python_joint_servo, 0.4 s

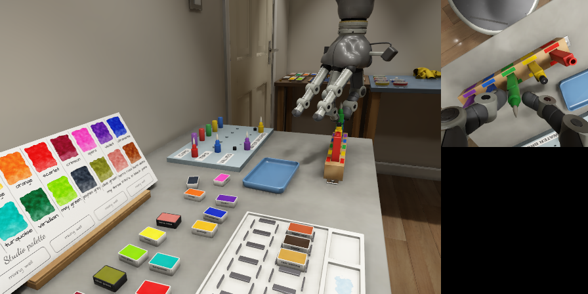R joints -10 22 16 140 -16 20 -67, 367 158 125, 0 5 -100, -12 99 5, 20, tips 0 -23 176, 30 124 158, 0 20 178, -30 122 160. Torso joints 829. Base. Camera -135 738 302, 84 -42 -34, -46 -89 -4
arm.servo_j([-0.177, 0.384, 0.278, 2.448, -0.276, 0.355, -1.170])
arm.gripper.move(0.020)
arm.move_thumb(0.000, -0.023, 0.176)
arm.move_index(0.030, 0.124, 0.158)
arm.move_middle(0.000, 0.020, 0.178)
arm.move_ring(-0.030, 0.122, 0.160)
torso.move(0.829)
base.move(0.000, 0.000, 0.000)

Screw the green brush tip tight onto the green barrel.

arm.servo_j([-0.166, 0.387, 0.285, 2.447, -0.260, 0.357, -1.175])
arm.gripper.move(0.000)
arm.move_thumb(0.000, -0.020, 0.176)
arm.move_index(0.030, 0.124, 0.157)
arm.move_middle(0.000, 0.014, 0.178)
arm.move_ring(-0.030, 0.124, 0.157)
